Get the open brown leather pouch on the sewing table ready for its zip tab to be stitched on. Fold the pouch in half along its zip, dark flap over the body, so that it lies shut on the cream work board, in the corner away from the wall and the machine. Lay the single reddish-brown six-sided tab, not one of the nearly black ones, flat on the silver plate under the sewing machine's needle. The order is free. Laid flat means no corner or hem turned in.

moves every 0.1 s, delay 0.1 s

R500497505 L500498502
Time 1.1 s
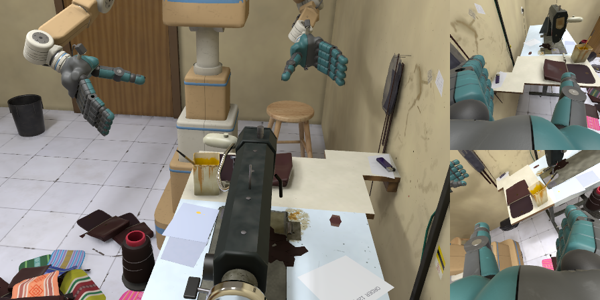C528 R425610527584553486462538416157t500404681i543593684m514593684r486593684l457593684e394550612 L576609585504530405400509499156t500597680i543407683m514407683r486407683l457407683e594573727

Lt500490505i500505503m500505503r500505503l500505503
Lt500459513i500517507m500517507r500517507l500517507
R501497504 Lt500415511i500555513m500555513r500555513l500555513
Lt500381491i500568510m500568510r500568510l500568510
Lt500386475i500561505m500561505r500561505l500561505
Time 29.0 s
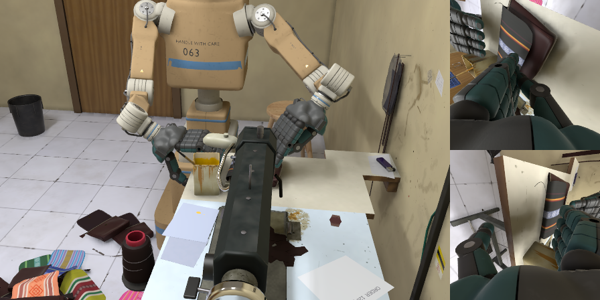C528 R481665526580559487558419491140t500416680i543581684m514581684r486581684l457581684e420637617 L543650515444580479577560523000t500487682i543476697m514476697r486476697l457476697e587624608

R451493514501500503500 L530492469495474497500t500473478m500505499r500505499
R451493514501501503500 L530493468495474497500m500503500r500503500
R450493515501501504500 L529495468494474496500t500473478m500509499r500509499
R451492516501502505500 L528499468494474496500m500509499r500509499
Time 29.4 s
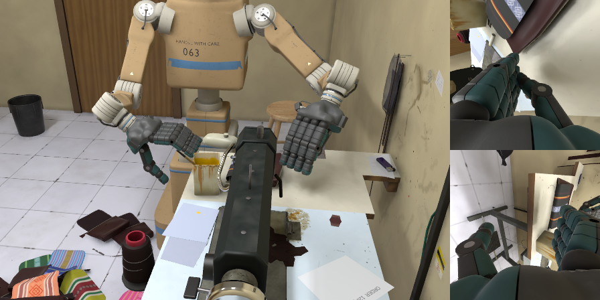C528 R460663532577563487562422490140t500416680i543581684m514581684r486581684l457581684e406641622 L557648500460580456566559547000t500487681i543477697m514477697r486477697l457477697e589622608

R452491516502503505500 L527503468494474497500m500506499r500506499
R455491516502503505500 L526507468495474496500
R460491515501502504500 L525510468495474496500m500506499r500506499
R467494512501502503500 L524511469495475496500m500505499r500505499
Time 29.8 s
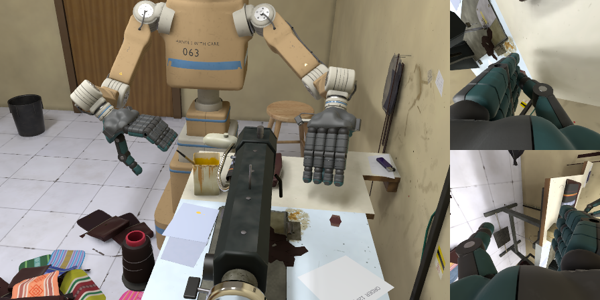C528 R439660538571569485567428486140t500416680i543581684m514581684r486581684l457581684e392642628 L570650485485578439547560565000t500488681i543478697m514478697r486478697l457478697e584623605

R477495508501501503500 L522510472495477496500m500503500r500503500
R488497505 L517507477495481497500
R497498502500500500500 L512505485496487498500m500503500r500503500
L505502494498493498500m500506499r500506499
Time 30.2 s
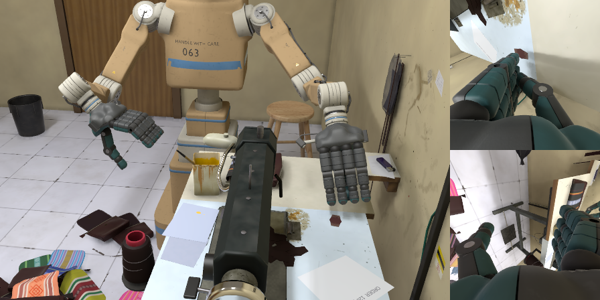C528 R429658542567572484570431484140t500416680i543581684m514581684r486581684l457581684e385641631 L579654473508575434527562573000t500488681i543477697m514477697r486477697l457477697e574621598

Lm500505499r500505499
L498497502
hold
Lm500502500r500502500
